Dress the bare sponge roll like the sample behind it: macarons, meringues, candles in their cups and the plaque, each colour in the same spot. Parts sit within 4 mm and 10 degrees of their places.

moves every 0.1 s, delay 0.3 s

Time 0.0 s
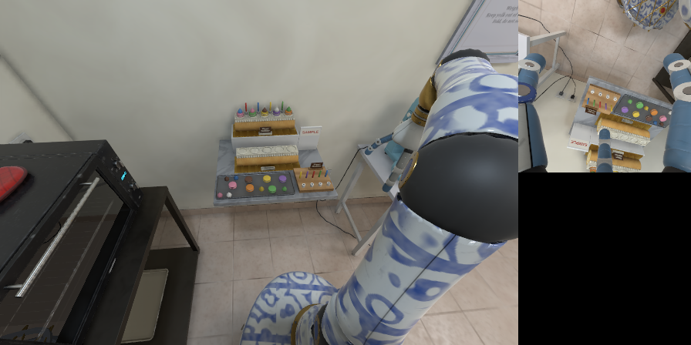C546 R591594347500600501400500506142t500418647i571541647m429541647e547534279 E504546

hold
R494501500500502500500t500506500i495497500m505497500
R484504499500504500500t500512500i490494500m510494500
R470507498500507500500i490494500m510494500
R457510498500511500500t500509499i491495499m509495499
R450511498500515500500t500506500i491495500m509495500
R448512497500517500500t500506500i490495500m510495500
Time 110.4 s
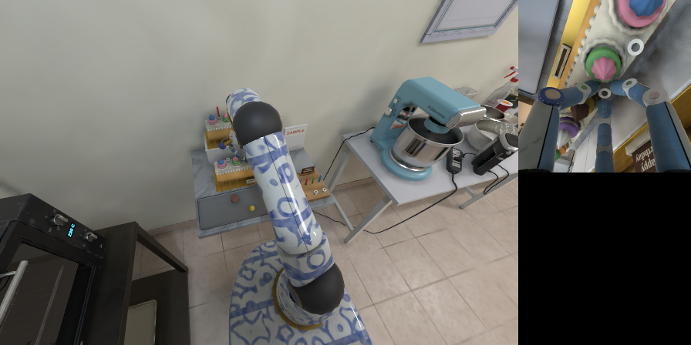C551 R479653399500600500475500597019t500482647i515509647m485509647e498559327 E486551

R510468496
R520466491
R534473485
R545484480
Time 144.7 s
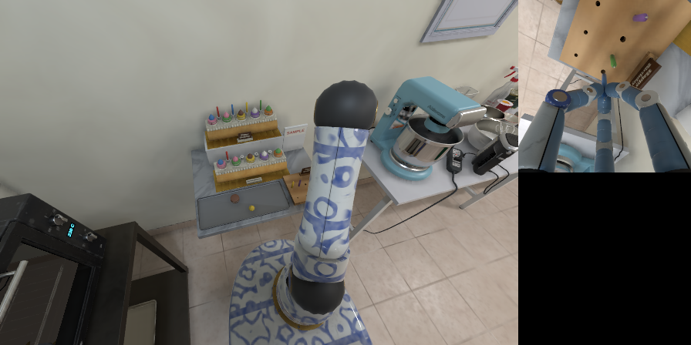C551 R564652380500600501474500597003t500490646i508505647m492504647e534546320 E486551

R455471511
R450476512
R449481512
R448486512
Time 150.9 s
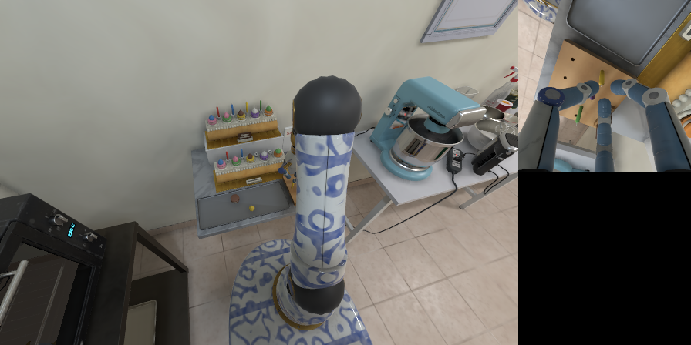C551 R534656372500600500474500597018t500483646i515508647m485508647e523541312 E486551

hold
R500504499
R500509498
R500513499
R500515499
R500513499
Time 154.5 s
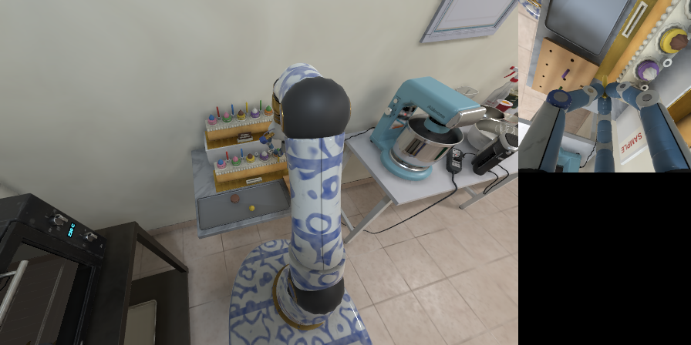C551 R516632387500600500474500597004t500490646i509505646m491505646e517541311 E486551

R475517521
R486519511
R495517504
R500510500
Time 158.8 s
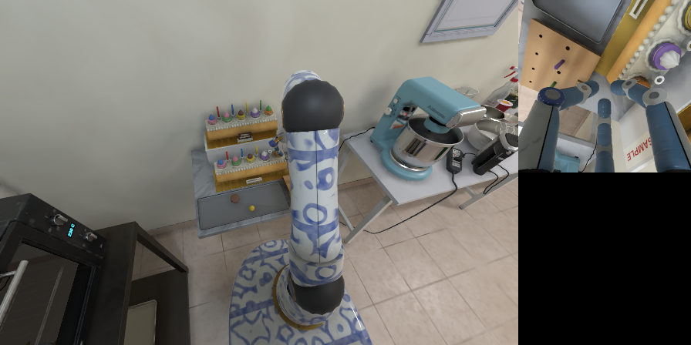C551 R528643390500600500474500597017t500483647i514508647m485508646e519545318 E486551

R539517483
R535514484
R526509489
R517505493
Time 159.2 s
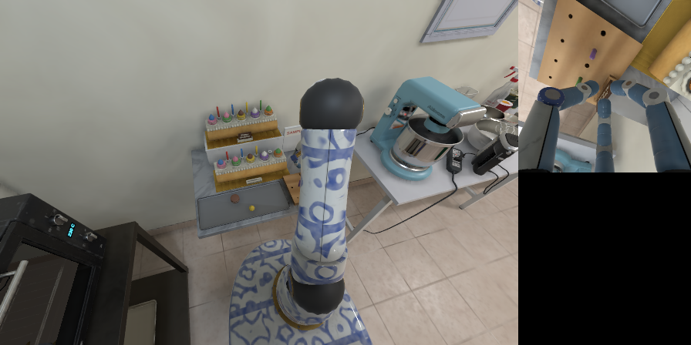C551 R547653382500600500474500597017t500483647i514508647m485508646e527544318 E486551

R508502496
hold
hold
hold
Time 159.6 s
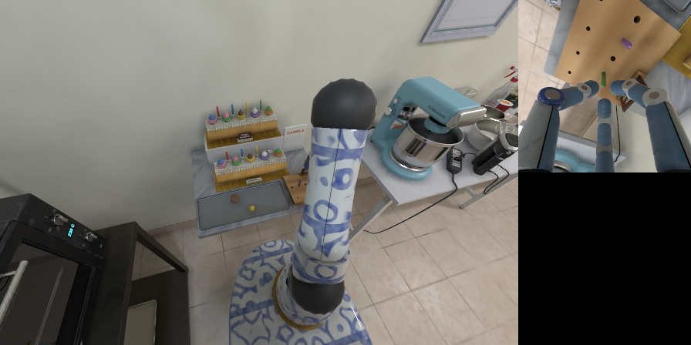C551 R557656377500600500474500597017t500483647i514508647m485508646e532545318 E486551

R501504501
R501510501
R500514501
R499515501
R500512500
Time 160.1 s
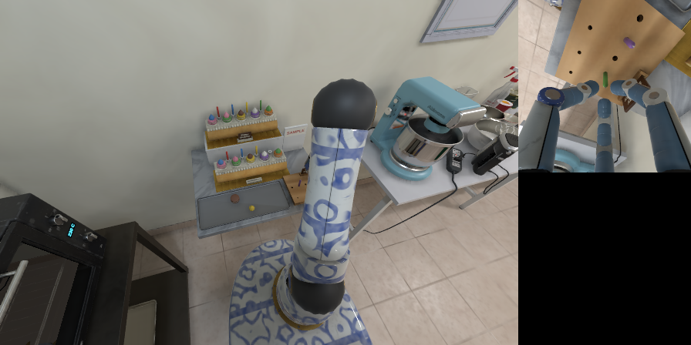C551 R557658378500600500474500597017t500483647i514508647m485508646e532545319 E486551

R500508500
R500503500
hold
hold
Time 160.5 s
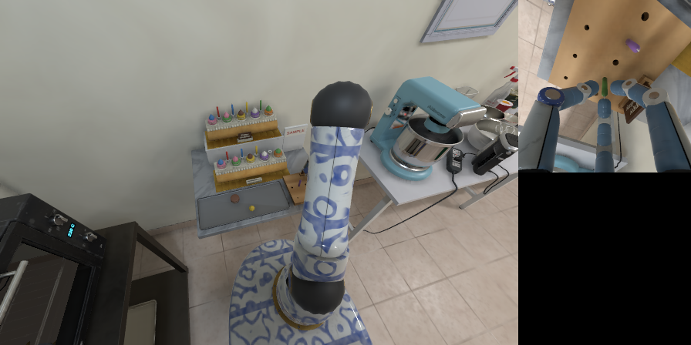C551 R557663378500600500474500597017t500483647i514508647m485508646e533547322 E486551

Rt500505500i496497500m504498500
hold
Rt500505500i495497500m504498500
Rt500505500i495497500m504498500
Rt500505500i495498500m504498500
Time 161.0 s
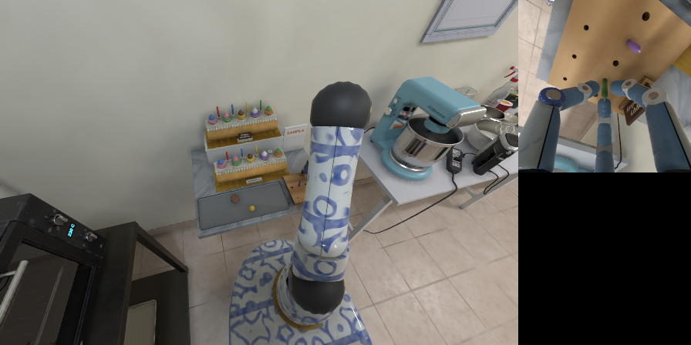C551 R557664378500600500474500597012t500487647i512507647m487507647e533548322 E486551

Rt500505500i495497500m504498500
Rt500502499i496498498m503498498
Rt500504497i492495495m507496495
Rt500505496i492495494m508495495
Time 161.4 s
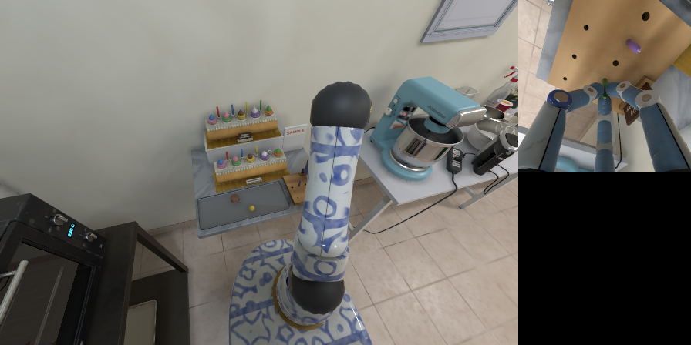C551 R557664378500600500474500597005t500490647i509505648m490506647e533548322 E486551

Ri493496495m507496496
hold
hold
R500491500t500504498
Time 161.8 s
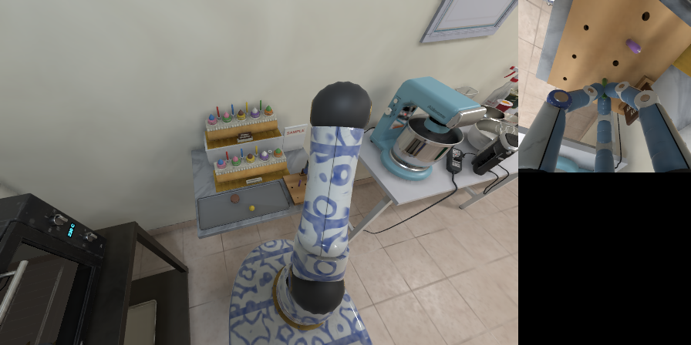C551 R557664378500600500474500597003t500491646i508504647m490505646e533548322 E486551

R499481500
R496470502
R491462507
R482460512
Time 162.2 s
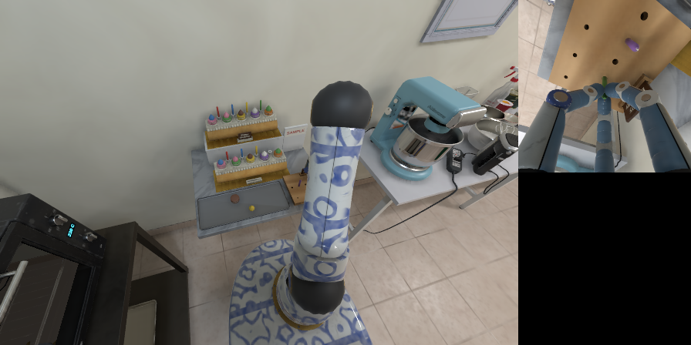C551 R557661378500600500474500597003t500491646i508504646m490505646e533547321 E486551

R474463517
R468468522
R464473524
R462478525
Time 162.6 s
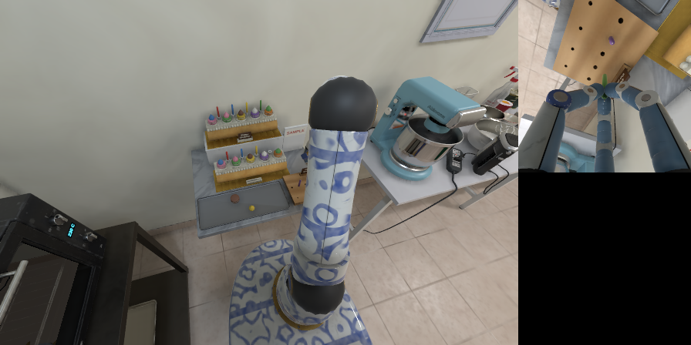C551 R551645382500600500474500597004t500491646i508504646m490505646e530543315 E486551

R461481526
R460484527
R459488527
R458495527
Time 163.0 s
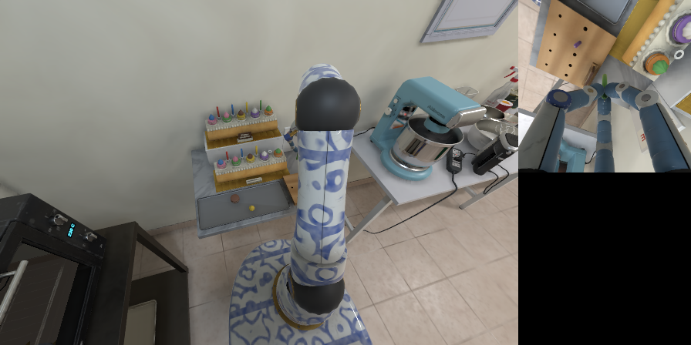C551 R536634392500600500474500597004t500491646i508504646m490505646e525543316 E486551

R460502526
R469512520
R480520513
R491519506i494497497
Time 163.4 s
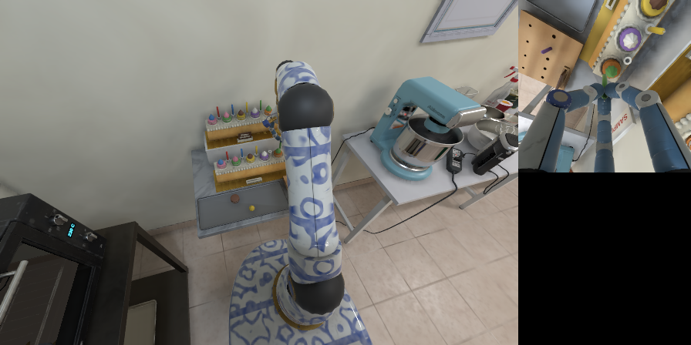C551 R518630403500600500474501597004t500491646i508504646m490505646e518549323 E486551

R498515501
R500509500
hold
hold
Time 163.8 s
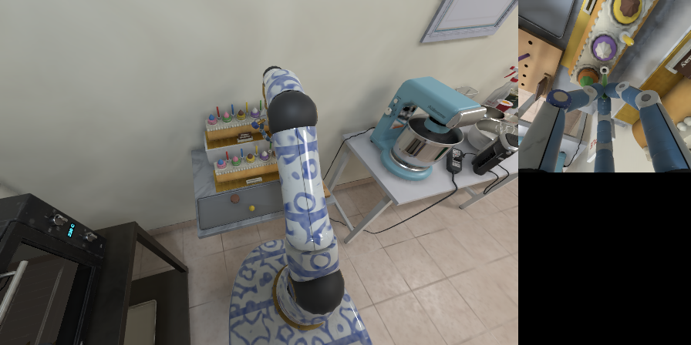C551 R510637408500600500474500597004t500491646i508504646m490505646e514555329 E486551

hold
R501499499500501500500
hold
R500501500
R500503499
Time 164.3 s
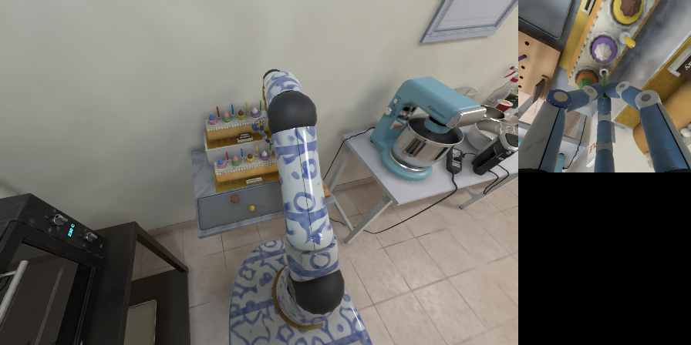C551 R510638408500600500474500597004t500491646i508504646m490505646e514556330 E486551

R500505499
R500505499
R500506499
R500506500
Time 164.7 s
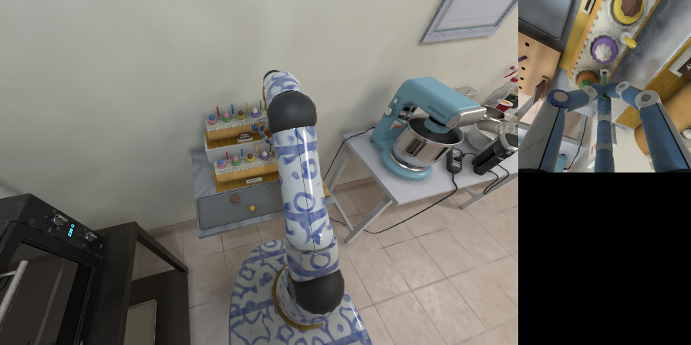C551 R511639408500600500475500597004t500491646i508504646m490505646e514556330 E486551

R500505500
R500504500
hold
hold
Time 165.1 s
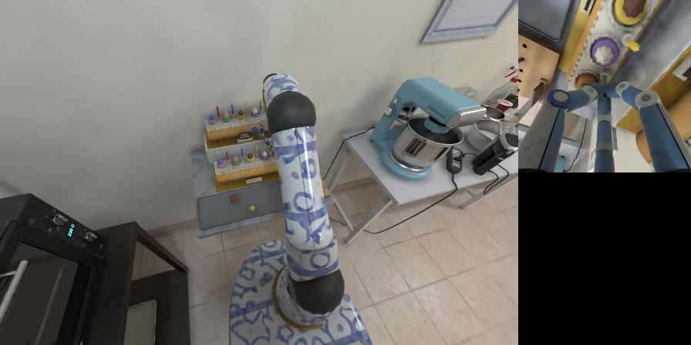C551 R510642408500600500475500597004t500491646i508504646m490505646e514556330 E486551

R500500500
hold
Rt500503499i496499498m505498498
R500500500t500501500i499500500m501500500
R500501500t500499500i501500500m499500500
Rt500498500i501501500m498501500
Rt500497500i502501500
Rt500497500i502501500m498501500
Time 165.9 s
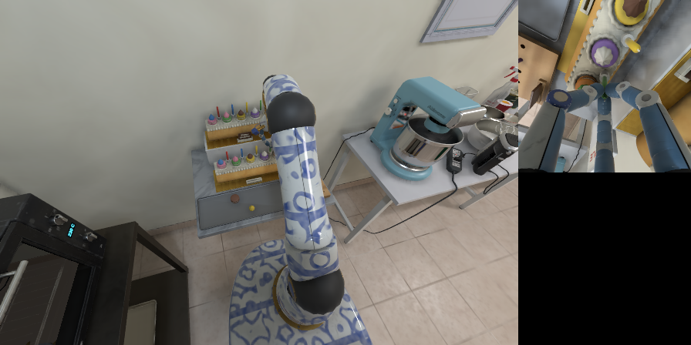C551 R510643408500600500475500597004t500490647i509505647m490505647e514557330 E486551

Rt500495500i505503500m496502500
Rm497502500
hold
R500495500t500497500i503502500m498502500
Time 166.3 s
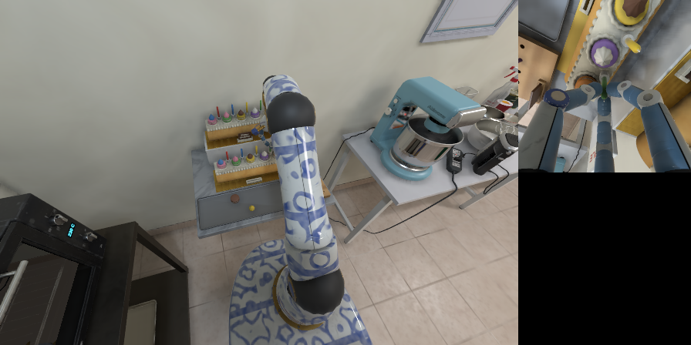C551 R510643408500600500475500597009t500487647i510506647m488506647e514557331 E486551

R500486500t500496500i503502500m497502500
R503478499
R510474496
R519480493i501501500
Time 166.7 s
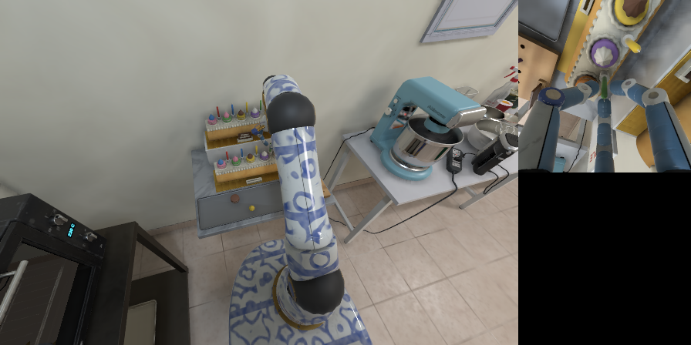C551 R510642408500600500475500597017t500483647i515508647m485508647e514557330 E486551

R531496488e509490491
R540513485
R544524483
R544529483
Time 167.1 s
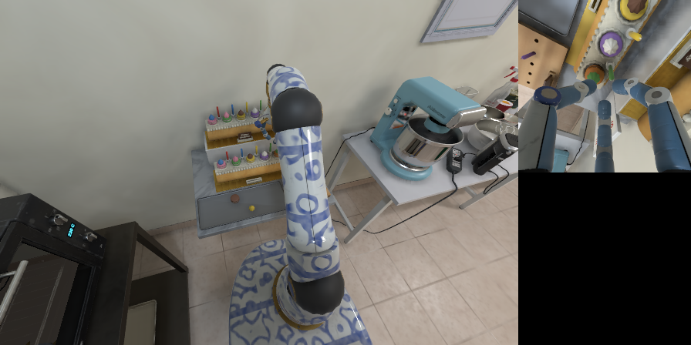C551 R515633406500600500475500597023t500480647i517510647m483510647e516553327 E486551

R543532483
R541530484
R538526485
R533520487
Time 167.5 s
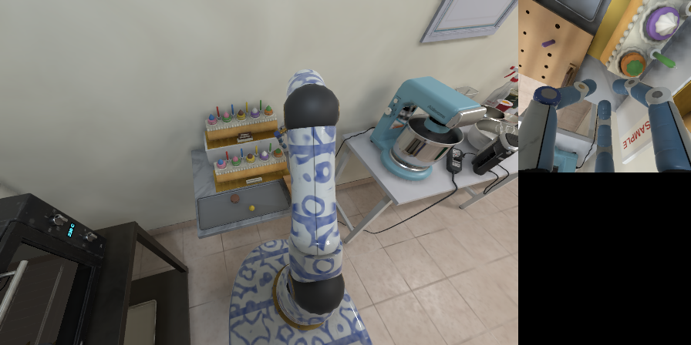C551 R535644399500600500475500597024t500480647i517510647m483510647e524550325 E486551

R524513491
R515506494
R506502497
hold
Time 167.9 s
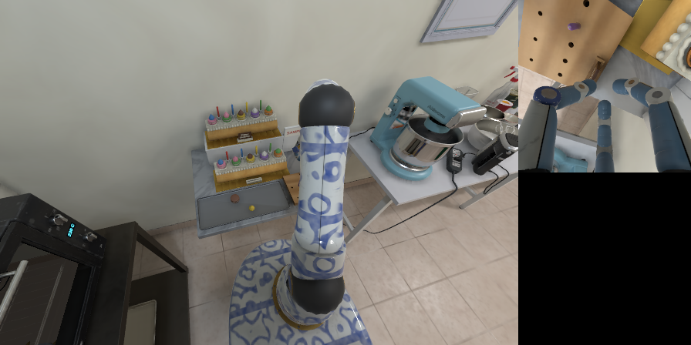C551 R549653393500600500475500597024t500480647i517510647m483510647e529551326 E486551

hold
R500504501500499500500
R500509501
R499514500
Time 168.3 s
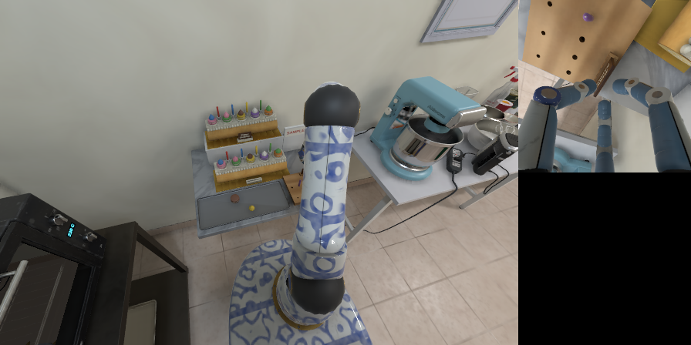C551 R553655392500600500475500597024t500480647i517510647m483510647e531551326 E486551

R499515499500499500500
R500512500
R501507500
R500503500
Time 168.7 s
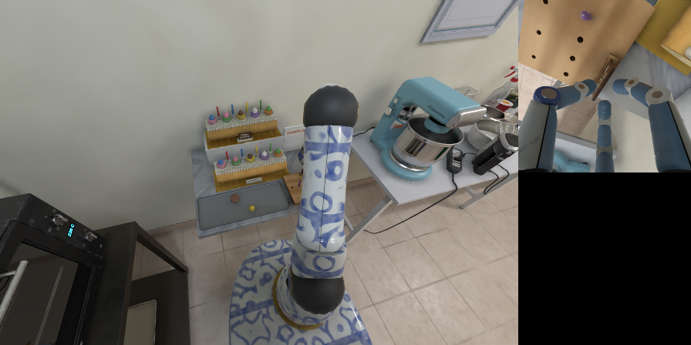C551 R553659392500600500474500597024t500480647i517510647m483510647e531552328 E486551

R500501500
hold
hold
Rt500505500i495497500m504498500
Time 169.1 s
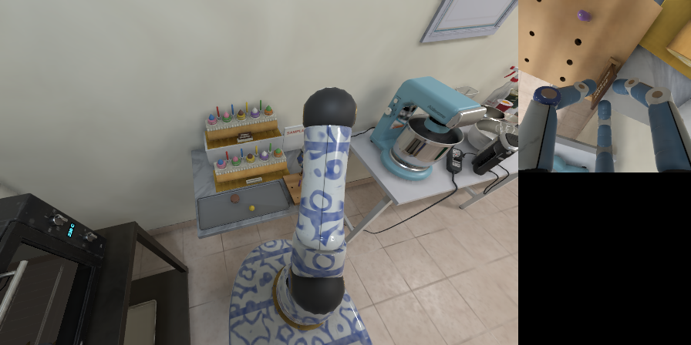C551 R553663392500600500473500596024t500480647i517510647m483510647e531554329 E486551

hold
Rt500505500m504498500
Rt500505500i495497500m505497500
Rt500505500i495497500
Rt500505500i495497500m505497500
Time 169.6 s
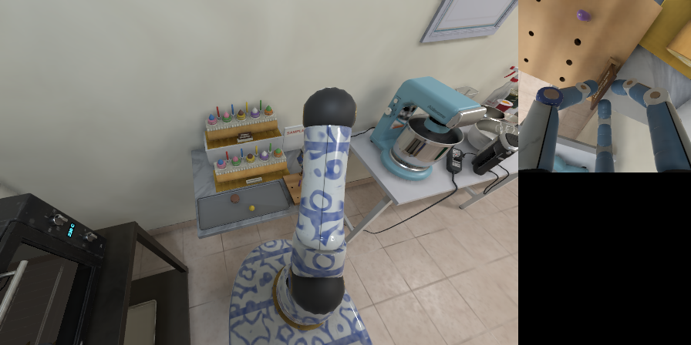C551 R553663392500600500473500596018t500483647i515508647m485509647e531554329 E486551

Rt500500499m505497500
Rt500499499i500499499m505497499
Rm506496499
Rt500503499i497498498m502498498
